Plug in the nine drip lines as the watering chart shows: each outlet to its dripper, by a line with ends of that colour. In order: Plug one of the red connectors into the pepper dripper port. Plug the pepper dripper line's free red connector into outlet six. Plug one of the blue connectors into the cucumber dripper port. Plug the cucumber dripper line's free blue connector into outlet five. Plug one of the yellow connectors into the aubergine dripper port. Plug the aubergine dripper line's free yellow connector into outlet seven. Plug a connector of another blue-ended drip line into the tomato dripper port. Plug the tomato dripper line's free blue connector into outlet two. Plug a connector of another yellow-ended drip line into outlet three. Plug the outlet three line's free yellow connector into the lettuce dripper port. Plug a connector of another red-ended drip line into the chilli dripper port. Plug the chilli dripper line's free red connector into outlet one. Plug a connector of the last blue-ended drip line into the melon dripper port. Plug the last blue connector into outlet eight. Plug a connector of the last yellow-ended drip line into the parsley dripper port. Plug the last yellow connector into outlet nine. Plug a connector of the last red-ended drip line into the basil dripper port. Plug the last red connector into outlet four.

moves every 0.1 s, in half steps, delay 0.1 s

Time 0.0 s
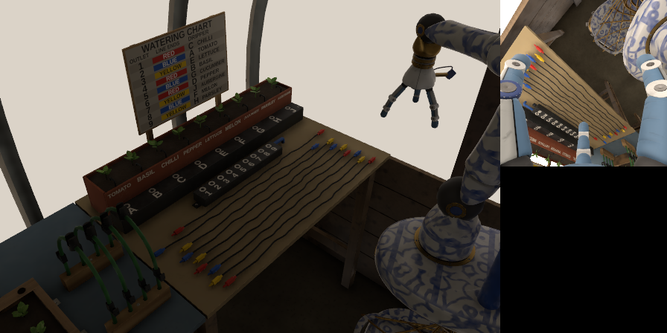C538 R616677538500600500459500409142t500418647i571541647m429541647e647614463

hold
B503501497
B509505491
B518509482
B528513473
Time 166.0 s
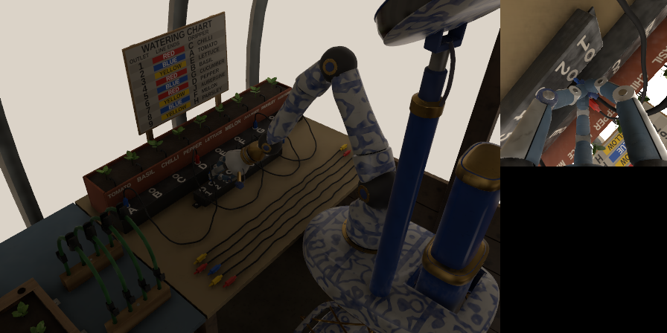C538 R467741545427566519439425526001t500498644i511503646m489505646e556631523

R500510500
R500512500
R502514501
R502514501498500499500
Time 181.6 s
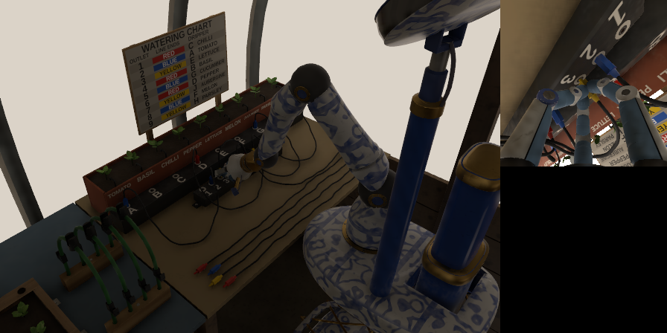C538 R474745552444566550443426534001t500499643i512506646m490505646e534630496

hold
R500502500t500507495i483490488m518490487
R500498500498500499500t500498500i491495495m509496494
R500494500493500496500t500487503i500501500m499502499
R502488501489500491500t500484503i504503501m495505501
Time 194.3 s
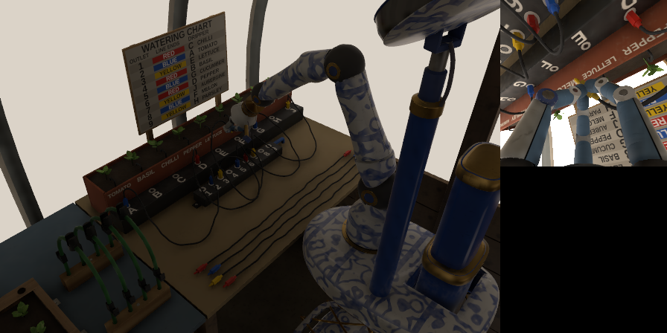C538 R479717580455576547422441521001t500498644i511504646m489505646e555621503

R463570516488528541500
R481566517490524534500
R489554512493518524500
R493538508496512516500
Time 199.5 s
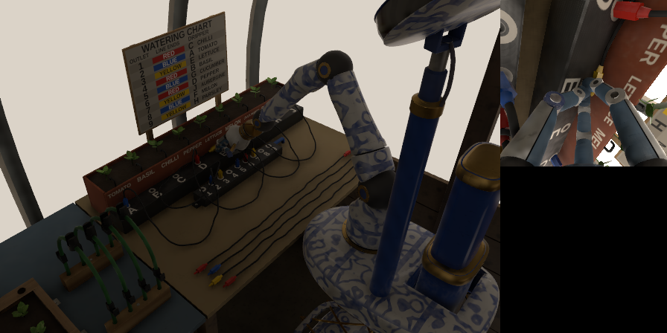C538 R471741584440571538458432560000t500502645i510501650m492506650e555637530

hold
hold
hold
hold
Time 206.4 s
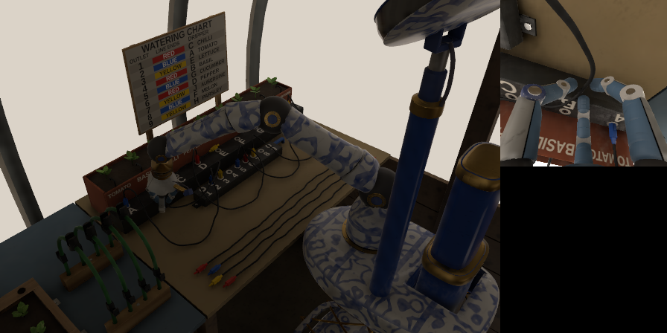C538 R428743514486597520418500443020t500482647i516509646m484509646e514654500

Rt500505500i497498500m504498500
Rt500505500i497498500m504498500
Rt500505500i497498500m504498500
Rt500505500i496498500m504497500
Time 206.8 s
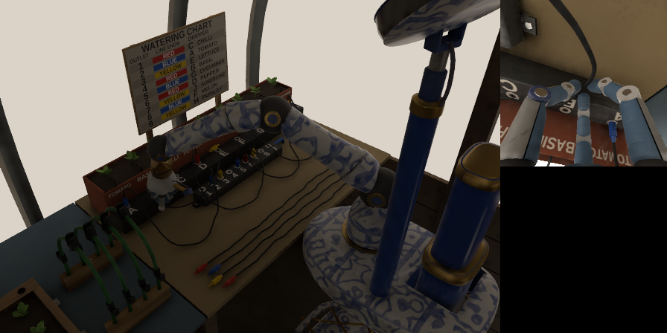C538 R428742514486597520418500443011t500488647i513507646m488507647e514654500

Rt500506499i496497500m505497499
Rt500507499i495497500m506496499
Rt500506499i494497500m507496499
Rt500504498i497498499m504497498
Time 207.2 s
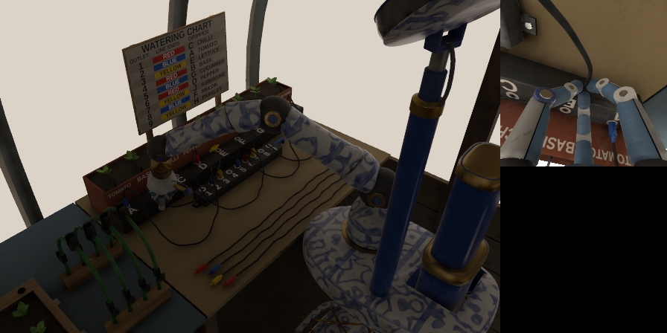C538 R428742514486597520418500443008t500490648i511507648m489507648e514654500

Rt500509496i492495496m509494495
Rt500513494i487492493m514491492
Rt500515493i485491491m517490490
R502502501
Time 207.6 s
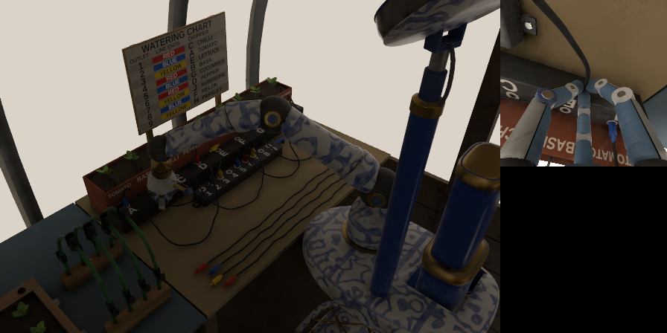C538 R428742514486597520418500443005t500492648i510506648m490506649e514654500

hold
hold
hold
R499494502499504502500
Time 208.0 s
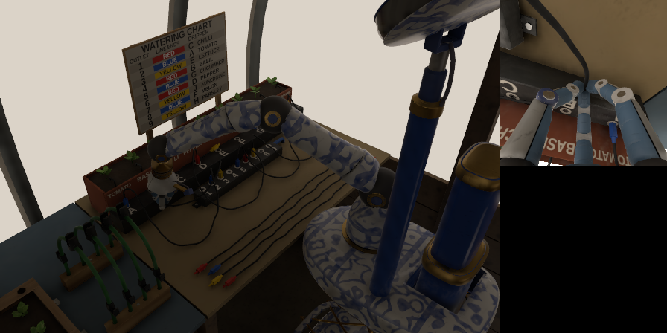C538 R428743515486597520418500443004t500492648i510506648m491506649e514654500

R502484504498508503500
R505472507496514507500
R506460510495520509500
R506450510494526510500
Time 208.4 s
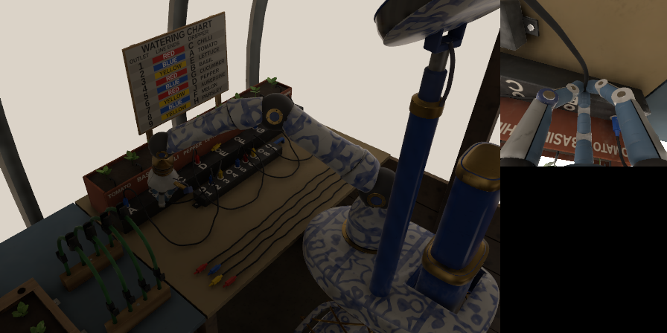C538 R429739515484597520415497448004t500492648i509506648m491506649e515652501

R508444514495532513500
R510438519494534515500
R510436522494534515500
R512434523495534513500
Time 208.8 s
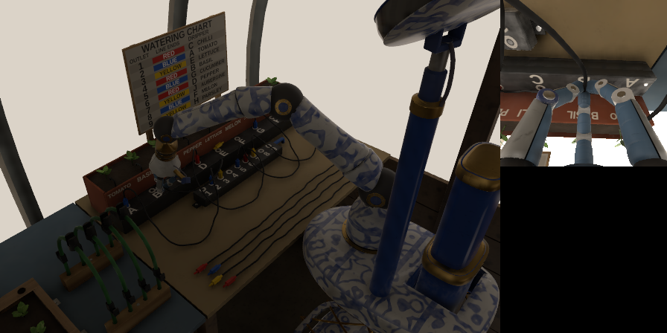C538 R430727519479596520406486469004t500493648i509506648m491506649e521644500

R513432526497536514500e530470501
R514430528497536514500
R514432531497536514500
R517434530496536516500
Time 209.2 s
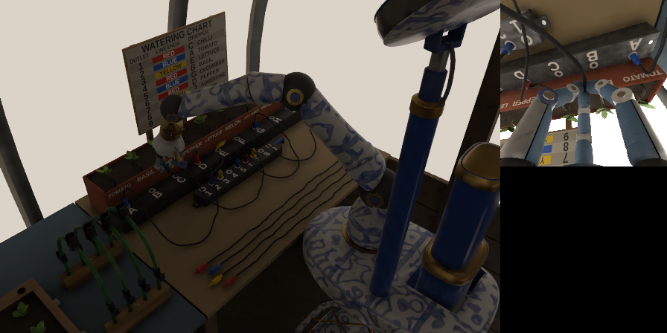C538 R433712525475594523403475496004t500493648i509506648m491506649e528637500

R521434532496534516500
R526438535497532514500
R528440539497530514500
R531442538497528514500
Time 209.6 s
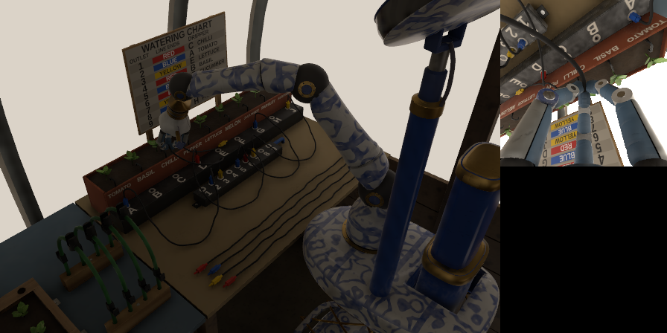C538 R437697532470592527409464522004t500493648i509506648m491506649e535631499

R535444540497528514500
R533446539497526514500
R532448537497522514500
R535452536498518512500
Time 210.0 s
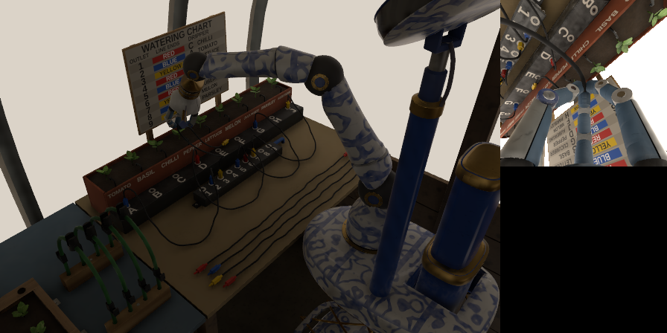C538 R444685541466589531421455542004t500493648i509506648m491506649e543625498

R536454534499516511500
R537456532501514510500
R536458530500512509500
R534460526500510509500
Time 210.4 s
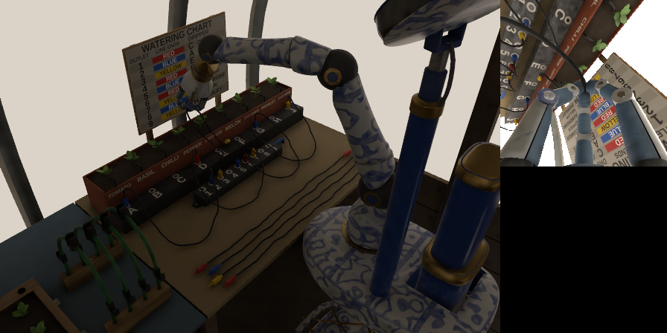C538 R452674549462586535431449552004t500493648i509506648m491506649e551621496

R531460522501510507500
R527460513502506505500
R523460504502504504500
R522462498
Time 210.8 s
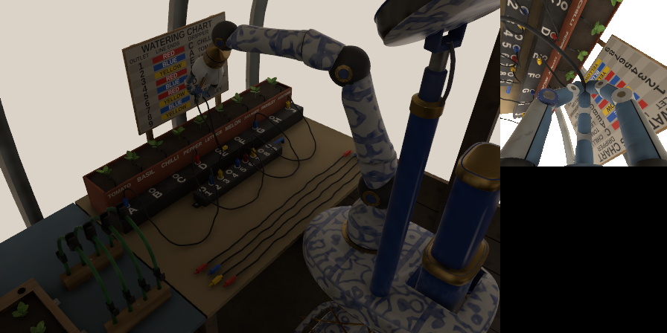C538 R459665553459583537438445556003t500493648i509506648m491507649e557619494

R519462495501500503500
R516466493501500503500
R513472494502500501500
R509480496
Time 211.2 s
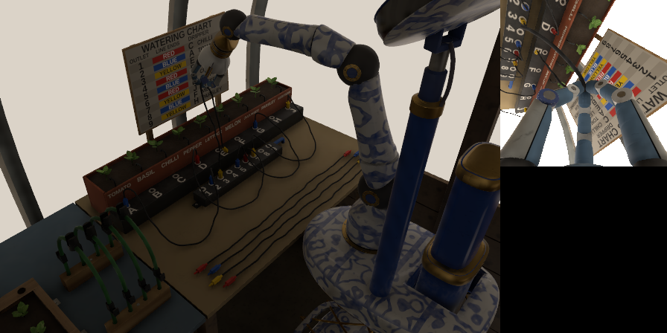C538 R463657553458582539440443556003t500493648i509506648m492507649e561617492

R508488498
R503494499
hold
hold
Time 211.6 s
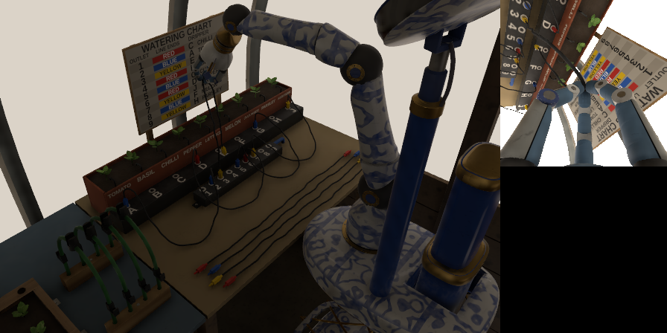C538 R465654552458582539440443556003t500493648i509506648m492507649e562616491

hold
hold
hold
hold
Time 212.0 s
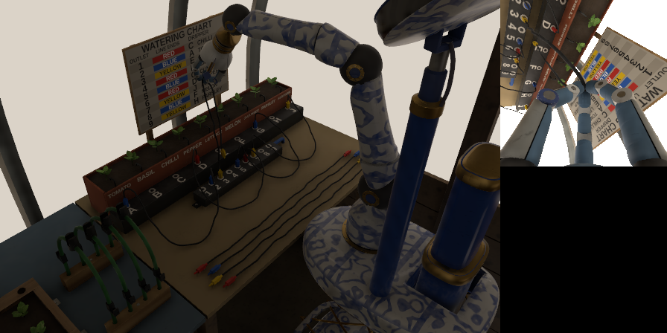C538 R464654552458582539440443556003t500493648i509506648m492507649e562616491

R503500495
R504500489
R506500478
R508502470
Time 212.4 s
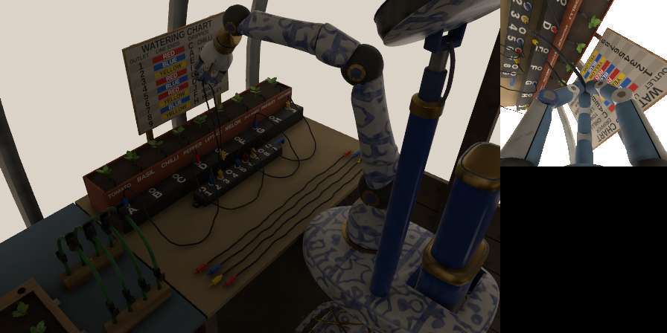C538 R465654551458582539440443556003t500493648i509506648m492507649e563616490

R515504465
R524504461
R534506460498500499500
R542508459497500498500
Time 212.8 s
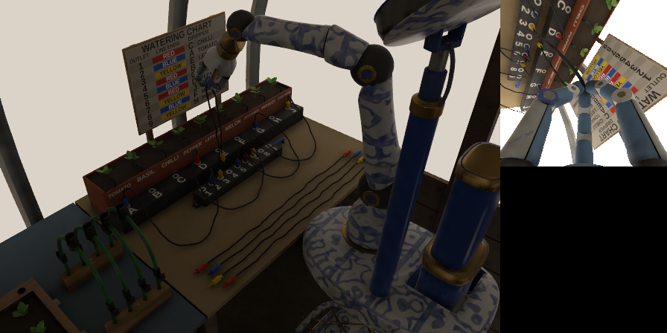C538 R468655543458582539440442555003t500493648i509506648m492507649e568614485

R545508461496500495500
R549508463
R553512468497500498500
R558514471497500498500
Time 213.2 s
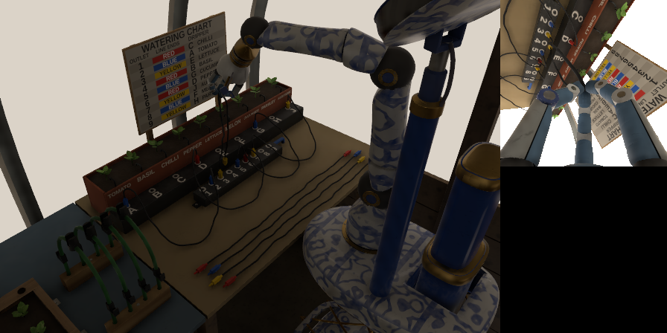C538 R478657535459583538439444556003t500493648i509506648m492507649e578613478

R562516475496500495500
R563516478
R562518480498500496500
R562518484498500496500
